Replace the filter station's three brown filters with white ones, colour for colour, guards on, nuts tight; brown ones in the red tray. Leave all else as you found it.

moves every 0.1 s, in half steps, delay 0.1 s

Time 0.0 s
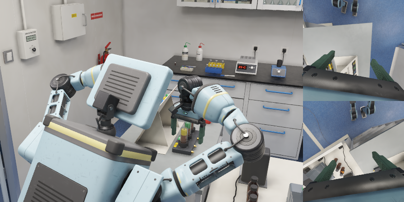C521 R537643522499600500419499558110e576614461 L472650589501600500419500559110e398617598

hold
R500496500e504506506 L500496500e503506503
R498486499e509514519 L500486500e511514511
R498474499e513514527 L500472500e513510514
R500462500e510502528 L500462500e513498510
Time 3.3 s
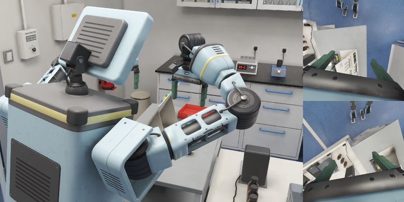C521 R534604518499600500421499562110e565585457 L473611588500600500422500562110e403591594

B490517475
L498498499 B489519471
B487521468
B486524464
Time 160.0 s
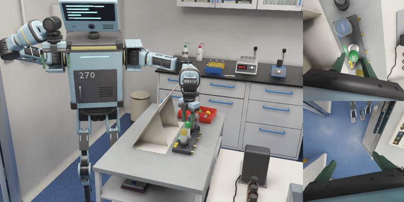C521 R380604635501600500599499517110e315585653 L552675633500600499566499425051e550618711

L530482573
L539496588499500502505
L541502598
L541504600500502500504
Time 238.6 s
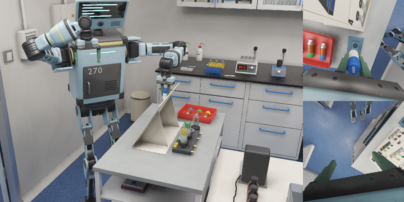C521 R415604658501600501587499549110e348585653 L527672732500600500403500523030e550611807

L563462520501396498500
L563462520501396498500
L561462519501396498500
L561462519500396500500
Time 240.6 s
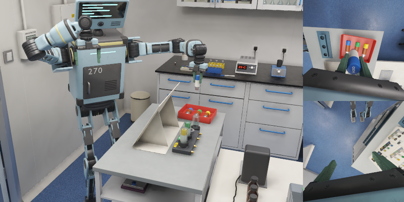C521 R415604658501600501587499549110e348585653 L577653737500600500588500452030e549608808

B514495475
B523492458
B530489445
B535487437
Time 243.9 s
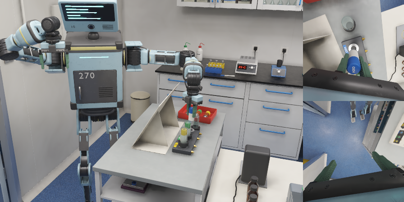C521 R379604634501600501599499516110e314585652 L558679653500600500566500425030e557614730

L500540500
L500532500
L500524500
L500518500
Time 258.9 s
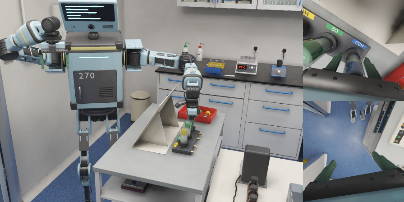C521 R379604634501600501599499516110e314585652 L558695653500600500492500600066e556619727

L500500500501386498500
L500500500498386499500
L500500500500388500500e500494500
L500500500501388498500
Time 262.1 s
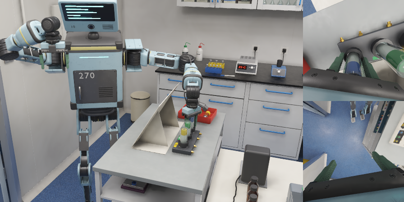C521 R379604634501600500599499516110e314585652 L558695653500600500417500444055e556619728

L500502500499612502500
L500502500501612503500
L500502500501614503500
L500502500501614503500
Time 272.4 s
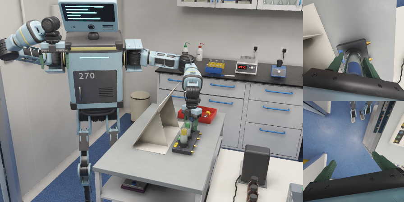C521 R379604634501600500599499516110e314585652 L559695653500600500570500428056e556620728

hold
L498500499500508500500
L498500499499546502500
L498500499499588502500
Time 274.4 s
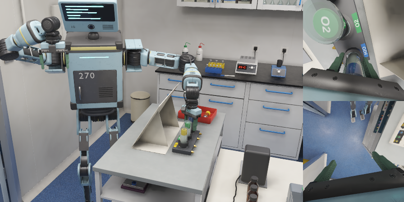C521 R379604634501600500599499516110e314585652 L558696653501600499446501584055e556619728

L501500503502610501500e500494496
L502500501502608501500
L500500500502592501500
L500500500502578501500
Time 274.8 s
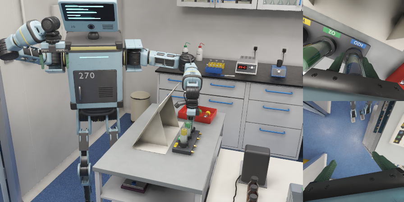C521 R379604634501600500599499516110e314585652 L558696653500600499523501597055e556619728

L500500500502560501500
L500500500502542501500
L500500500503522499500
hold
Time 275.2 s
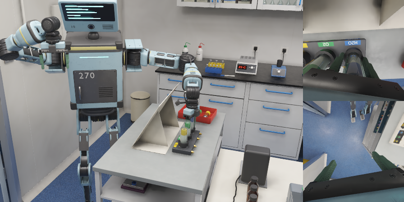C521 R379604634501600501599499516110e314585652 L558696653500600499558501581056e556619728

hold
L500500500501506498511
hold
hold
hold
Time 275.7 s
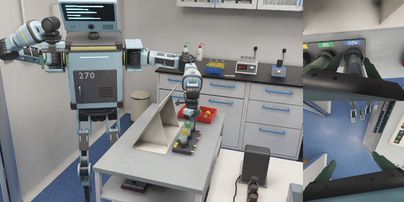C521 R379604634501600500599499516110e314585652 L558696653500600500559500580066e556619727

hold
hold
L500480500
L500456500
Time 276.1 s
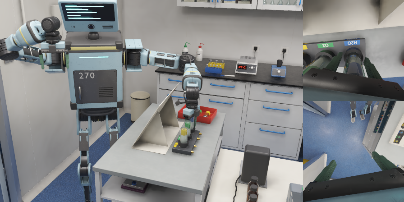C521 R379604634501600500599499516110e314585652 L558695653501600500560500580066e556619727

L500432500
L500416500
L499406497
L497404497502500501507
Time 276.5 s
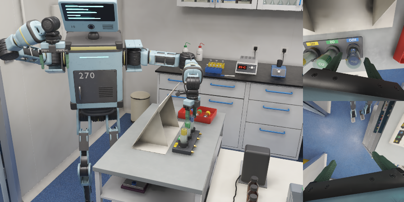C521 R379604634501600500599499516110e314585652 L558679653501600500560500580066e557616730

L488406493
L475410487500500500518
L460414481e497476477
L452420475500500500512
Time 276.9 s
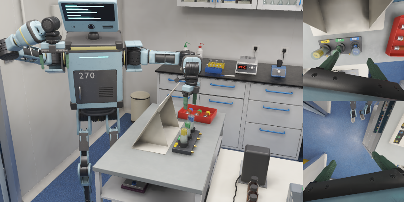C521 R379604634501600501599499516110e314585652 L554659651501600500560500580086e557613729

L448422474
L448424474502500501510
L453430478
L460442481500500500503
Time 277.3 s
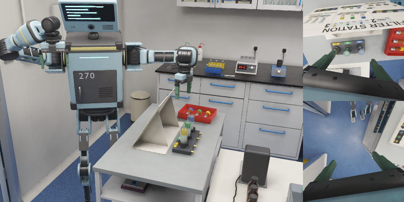C521 R379604634501600500599499516110e314585652 L543642646500600500560500580107e555607721

L471458486
L482474490
hold
L498498499
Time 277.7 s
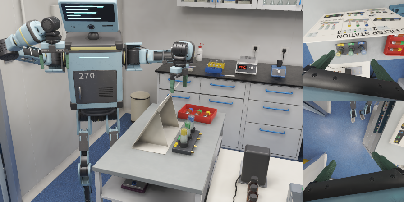C521 R379604634501600500599499516110e314585652 L538633643501600500560500580110e553604715

hold
hold
hold
hold
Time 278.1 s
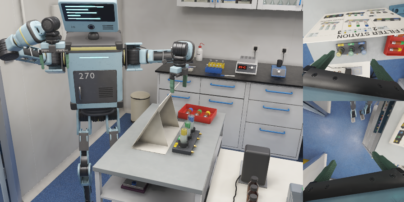C521 R379604634501600500599499516110e314585652 L538633643500600500560500580110e553604714

hold
hold
hold
hold
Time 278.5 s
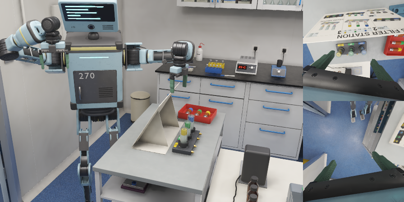C521 R379604634501600500599499516110e314585652 L538633643500600500560500580110e553604714

done
